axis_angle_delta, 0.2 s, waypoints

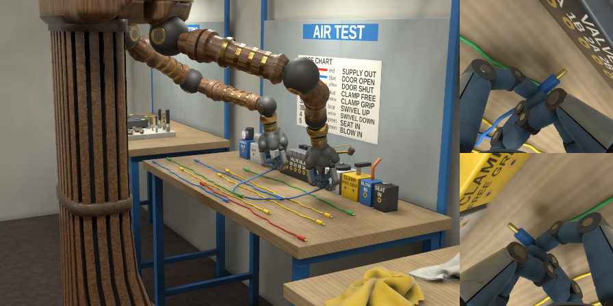R 673 -298 40, 21 1 -98, -98 -1 -21, 0, tips 0 35 115, 12 1 157, 0 -7 140, -12 0 157. L 672 41 42, 21 0 -98, 98 1 21, 0, tips 0 -35 115, 11 0 157, 0 7 139, -11 0 156. Base. Camera -643 -2087 628, 45 87 -20, 89 -46 0

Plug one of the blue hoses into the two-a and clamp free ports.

right position: 1.2 0.0 -0.5; rotation: -0.24 0.91 0.33 1.5; thumb: 0.0 -0.2 0.2; index: -0.5 0.0 -0.4; middle: 0.0 -0.4 -0.6; ring: 0.5 0.0 -0.4
left position: 1.1 0.0 -0.6; rotation: -0.08 1.00 0.00 1.9; thumb: 0.0 0.1 0.6; index: -0.6 0.0 -0.5; middle: 0.0 0.4 -0.6; ring: 0.6 0.0 -0.4
base: 0.0 0.0 0.0
